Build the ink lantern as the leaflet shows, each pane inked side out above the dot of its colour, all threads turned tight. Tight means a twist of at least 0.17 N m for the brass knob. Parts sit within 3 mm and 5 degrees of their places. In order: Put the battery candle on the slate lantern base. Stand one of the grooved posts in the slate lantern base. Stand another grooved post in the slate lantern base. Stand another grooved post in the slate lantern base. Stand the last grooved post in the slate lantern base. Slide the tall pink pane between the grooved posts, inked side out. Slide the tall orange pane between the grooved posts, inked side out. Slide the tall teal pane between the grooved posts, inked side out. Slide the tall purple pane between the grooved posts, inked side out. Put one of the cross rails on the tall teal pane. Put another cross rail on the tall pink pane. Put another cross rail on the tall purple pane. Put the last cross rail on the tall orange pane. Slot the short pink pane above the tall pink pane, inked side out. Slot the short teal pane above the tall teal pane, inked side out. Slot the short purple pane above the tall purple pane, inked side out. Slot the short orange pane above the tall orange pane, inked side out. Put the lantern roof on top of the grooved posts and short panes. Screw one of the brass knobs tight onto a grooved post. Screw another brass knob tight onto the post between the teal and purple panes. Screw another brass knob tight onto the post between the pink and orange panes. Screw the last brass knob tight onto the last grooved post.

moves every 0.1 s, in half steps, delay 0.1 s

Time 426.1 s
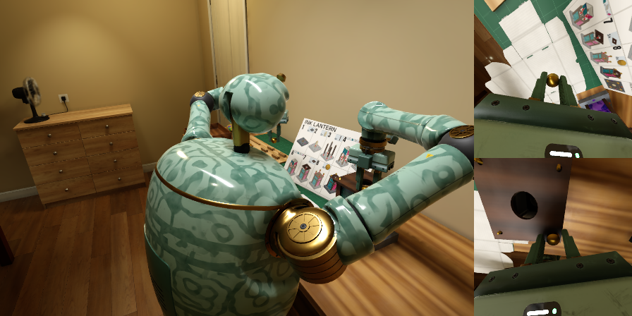C522 R590611442499600500583501444034e599555370 L535606546501600500595499468024e464559532

R498500499500380500500
R498500499501380498500
R496500500502378501500
R496500498502380501500
R496500498500380500500e509548510
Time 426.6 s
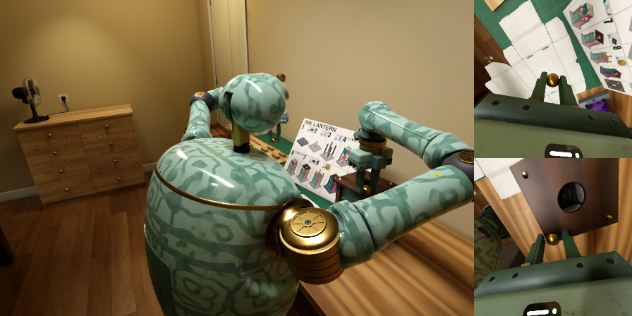C522 R589611442499600500587501549034e603568371 L535606546501600500595499468024e464559532

R497498497500378500500
R499498497502378501500
R499500497502380501500
R497500497501380498500e500522509
R498500499501378498500e500504500
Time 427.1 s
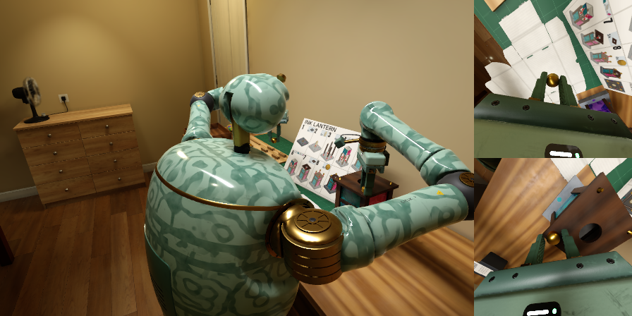C522 R589611441500600499493501600034e604578374 L535606546501600500595499468024e464559532

R499498497502378501500e500500500
R502498496502380501500e501498498
R502500496502380501500e501498498
R501500498500380500500e500494496
R501498498500378500500e500500500
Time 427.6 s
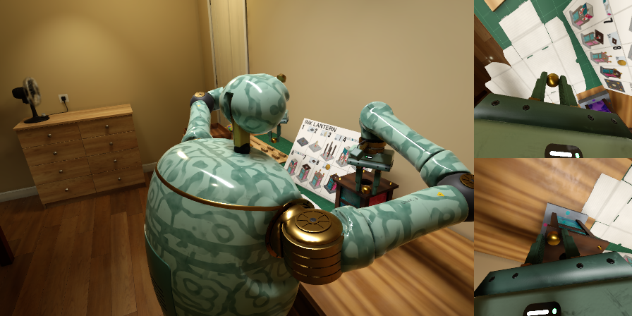C522 R589611441500600499407501537034e604577374 L535606546501600500595499468024e464559532

R500498500502378501500e500504500
R500500500502386501481e501504498
R501498498502430501500
R499498497500474500500
hold
